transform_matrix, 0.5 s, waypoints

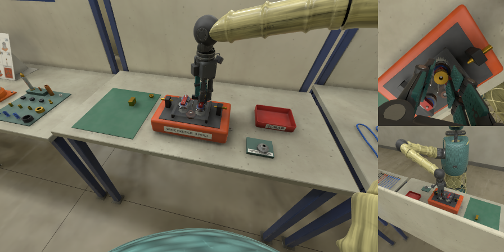R 701 -142 147, 0 0 -100, -97 -23 0, 32. Base. Head -7 44. Camera 132 -11 531, 71 -9 -70, -13 -99 0
matrix: 0.229 -0.973 -0.001 0.701 -0.973 -0.229 0.003 -0.142 -0.003 0.000 -1.000 0.147; gripper: 0.032
base: 0.000 0.000 0.000
head: -0.129 0.770

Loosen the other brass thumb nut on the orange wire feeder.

matrix: 0.392 -0.920 0.000 0.701 -0.920 -0.392 -0.006 -0.142 0.005 0.003 -1.000 0.147; gripper: 0.015
